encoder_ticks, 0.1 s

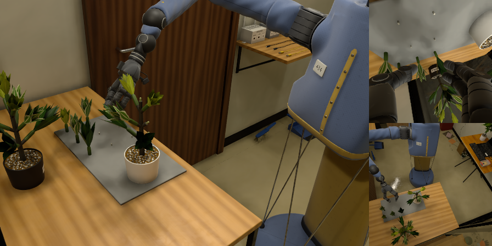R joints 111 66 -116 116 -36 -8 43, 837 -309 143, 61 39 -69, -19 92 35, 57, tips 0 -41 177, 15 39 178, -15 39 178. Torso joints 623. Base. Camera 1019 827 772, -33 -78 -53, -93 36 4
3313,2805,725,3371,1641,1953,2539,57,0,-41,177,15,39,178,-15,39,178,623,0,0,2048

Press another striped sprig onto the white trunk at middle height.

3310,2800,718,3375,1601,1853,2538,58,0,-41,177,15,39,178,-15,39,178,623,0,0,2048
